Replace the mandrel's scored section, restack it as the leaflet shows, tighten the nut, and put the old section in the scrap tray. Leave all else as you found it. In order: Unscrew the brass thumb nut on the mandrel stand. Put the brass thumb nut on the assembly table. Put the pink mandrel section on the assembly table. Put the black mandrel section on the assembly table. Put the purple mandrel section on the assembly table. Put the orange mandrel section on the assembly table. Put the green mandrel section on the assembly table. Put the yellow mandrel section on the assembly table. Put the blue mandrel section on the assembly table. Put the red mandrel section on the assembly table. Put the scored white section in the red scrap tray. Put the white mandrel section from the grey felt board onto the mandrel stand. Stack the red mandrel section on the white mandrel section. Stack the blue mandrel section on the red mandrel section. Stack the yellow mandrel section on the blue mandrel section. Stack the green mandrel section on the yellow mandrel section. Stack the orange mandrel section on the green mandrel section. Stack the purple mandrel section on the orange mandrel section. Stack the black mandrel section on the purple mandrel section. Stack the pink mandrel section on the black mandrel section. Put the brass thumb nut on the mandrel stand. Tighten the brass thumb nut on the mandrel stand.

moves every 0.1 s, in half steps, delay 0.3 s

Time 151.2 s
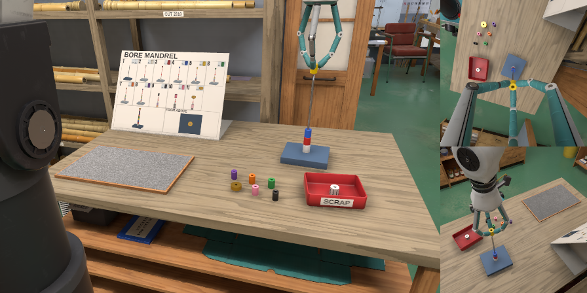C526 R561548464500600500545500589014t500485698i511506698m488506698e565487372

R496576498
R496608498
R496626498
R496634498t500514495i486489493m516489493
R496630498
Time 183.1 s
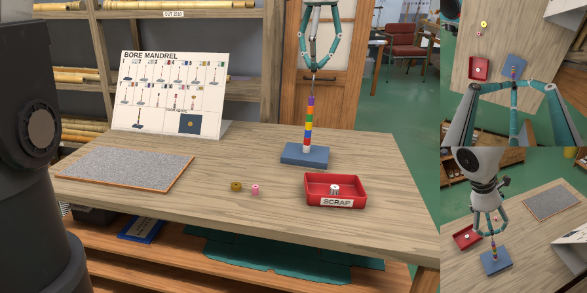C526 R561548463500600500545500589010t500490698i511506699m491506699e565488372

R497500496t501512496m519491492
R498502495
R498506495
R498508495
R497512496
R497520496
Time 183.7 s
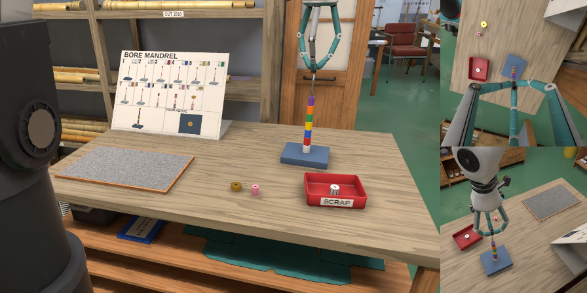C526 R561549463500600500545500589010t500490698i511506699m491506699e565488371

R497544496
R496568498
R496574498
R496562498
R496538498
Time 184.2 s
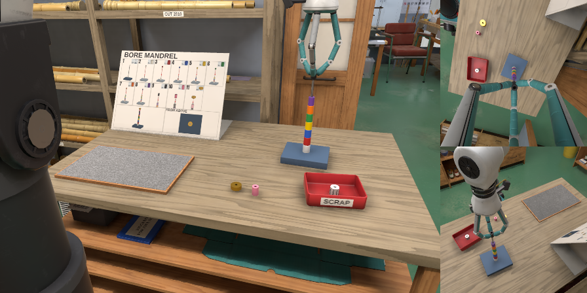C526 R561554463500600500545500589010t500490698i511506699m491507699e564490371

hold
hold
hold
hold
R496498498500504500500t501506498i488495495m510495496
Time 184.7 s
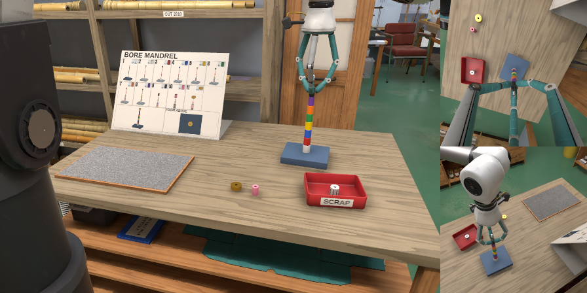C526 R561565463500600500545500589010t500490698i511506699m491506699e562494370

R496500498500510500500t500501500i500500501m501500500
Rt500499500i501500500m499500500
R495496496t500498500i501500500m499501500
R491474487500496500500i502501499m499501499e515488492
R482452469500492500500t500498500i502501500m499501500
R463450433500492500500t500491500i507504500m493503500
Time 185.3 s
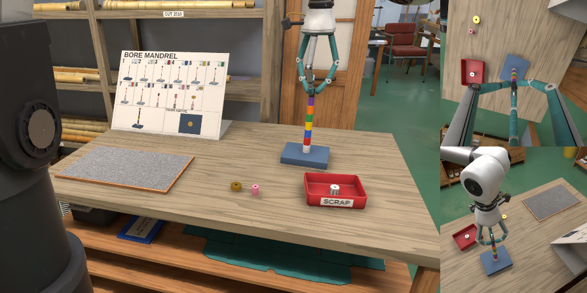C526 R561565463500600500549500587014t500488699i512507699m488507699e562495370

R442472399t500488500i509505500m489506500
R424524386t500490500i507504500m491504500
R415570392m496502500
R410610405
R408628415m501500500
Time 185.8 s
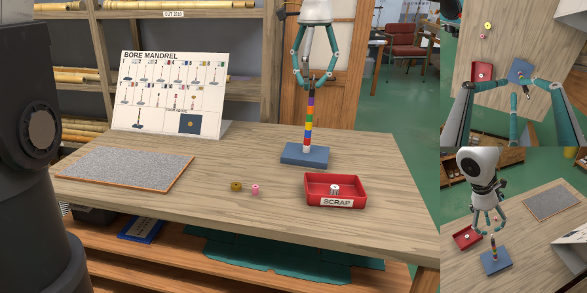C526 R555559452501600500546499589035t500477699i521512699m478513699e569494363

R409636418t500499500
R408636420e482556454
R410630421e479554456
R412620424e476552462
R420602430e476546466
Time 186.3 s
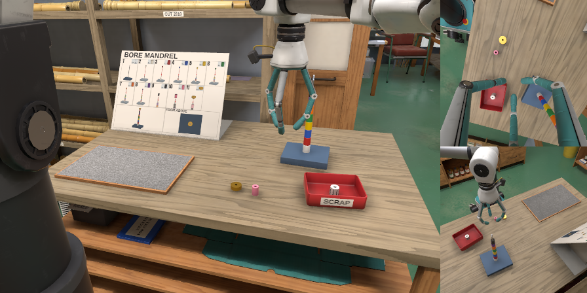C526 R537582433500600500546500589040t500474699i522513699m477513699e570504349

R435578442
R456546463
R476522480
hold
hold
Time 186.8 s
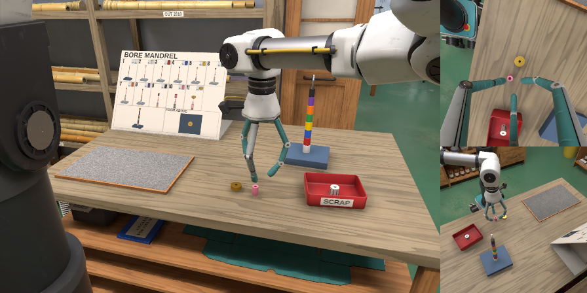C526 R521605419500600500546500589040t500473699i522513699m477513699e565515341

hold
hold
hold
R500498500
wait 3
R499510497t500501500i498499500m502499500
R500522496t500507500i493496500m506496500
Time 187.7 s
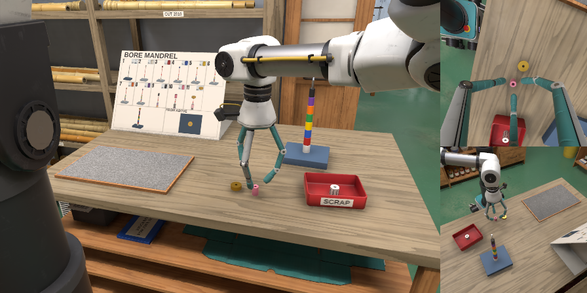C526 R519607417500600500546500589040t500473699i522513699m477513699e565516340

R500530496t500510500i490494500m510494500
R499528497t500510500i490494500m510494500
R498518499t500509500i496498500m504498500
Rt500503500i497498500m504498500
R499502497i496498499m504497499
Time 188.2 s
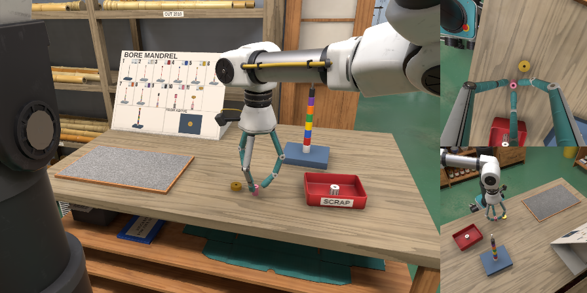C526 R520610417500600500546500589021t500482699i514508699m485509699e564517340

Rt500506497i488493495m512492495
Rt500513495i482489492m518489492
Rt500515494i481488491m519489491
R498494499t500514495
R498484499m518489492
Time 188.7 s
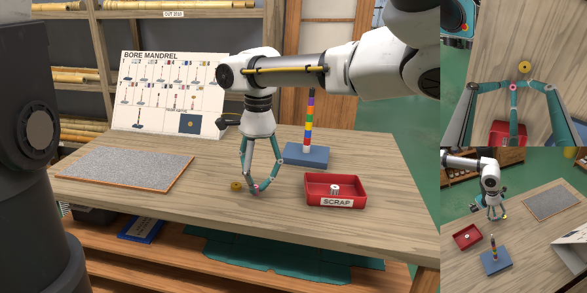C526 R520612417500600500546500589012t500486698i510506699m490506699e563518340

R499452502
R504418506
R519386525
R540366546
R559358566
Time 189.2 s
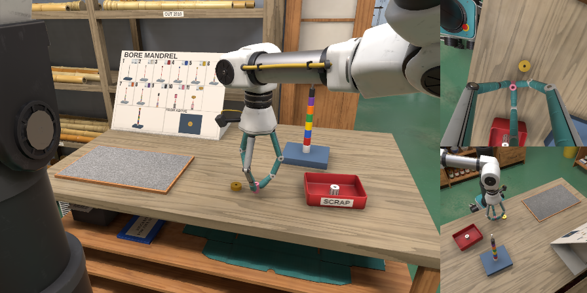C526 R520609417500600500546500589011t500487698i509506698m491506698e564518339

R567360577
R571362579
R572362581e515438556
R574362582
R574362582
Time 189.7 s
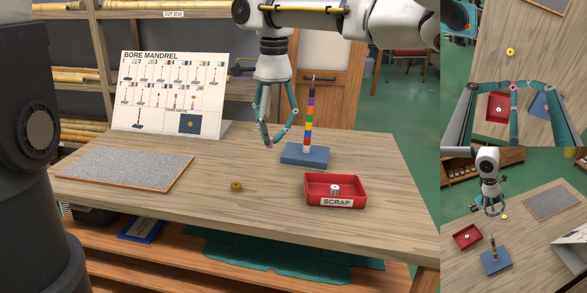C526 R530582429500600500546500589011t500487698i509506698m491506698e569508345

R574368582
R575376583
R579406589i482488492m517488492
R581442590
R569486578
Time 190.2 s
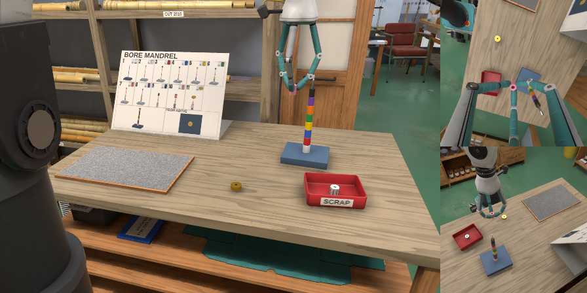C526 R546555446500600500546500589011t500487698i509506698m491506698e571496357

R551514556
R528520529
hold
hold
hold
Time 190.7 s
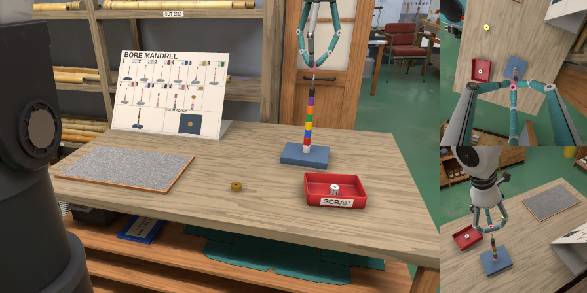C526 R560547462499600499546501589011t500487698i509506698m490506698e565488371

hold
R496498498501500498500i483487492
hold
R497500501
R497502501
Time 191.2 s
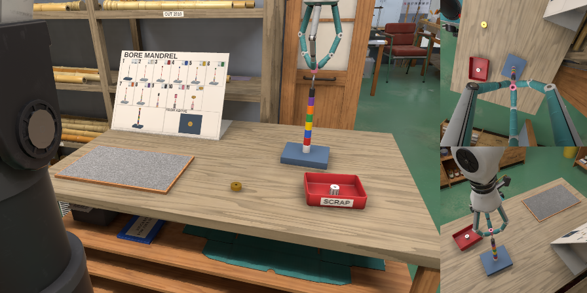C526 R561548463500600500546500589011t500487698i509506698m490506698e564488372

R497506501
R497508501
R496512498
R496518498
R497530496
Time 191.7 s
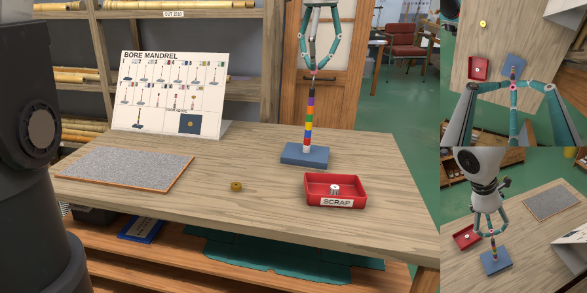C526 R561549464500600500546500589011t500486698i509505698m490506698e564488372

R497540496
R498540499
R496532498
R496518498
R496508498
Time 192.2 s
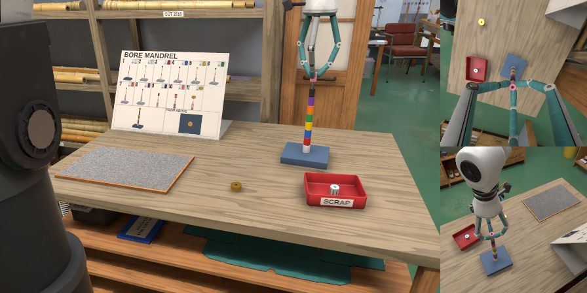C526 R561555464500600500546500589011t500486698i509505698m490506698e563490372

hold
hold
hold
R498498499500504500500t500511497i488490495m513491495
R498500499500508500500t500504499i496497499m504497499
R496500498500508500500t500499500i500501500m500501500
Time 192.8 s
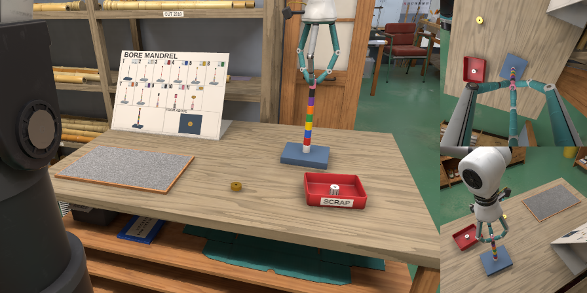C526 R561559464501600500546500589011t500486698i509505698m490505698e562492371

R495496496i501501500m499501500
R491476487500498500500t500499500i502501500m499501500
R483454472500492500500t500498500i502501500m499501500e526486479
R464452436500490500500t500494500i506503500m494503500e544492450
R444470404500484500500t500488500i514508500m488507499
